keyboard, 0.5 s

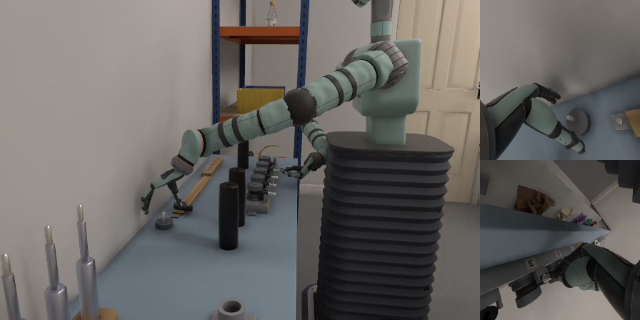R 169 397 1370, -99 -1 11, -11 43 -90, 0, tips 11 41 102, 17 36 103, 5 42 105. L -208 392 980, 0 100 0, 93 0 36, 81, tips 13 8 104, 18 -87 105, 3 -87 105. Base. Camera 451, 0 25 97, 100 -1 0

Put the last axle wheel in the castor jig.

R> d12 r14 s2 k3 e3 l3 z20 thumb -6 -47 19 index 4 37 13 middle -1 29 7 L> f23 w1 x27 thumb 0 -16 1 index 0 16 1 middle 0 15 0
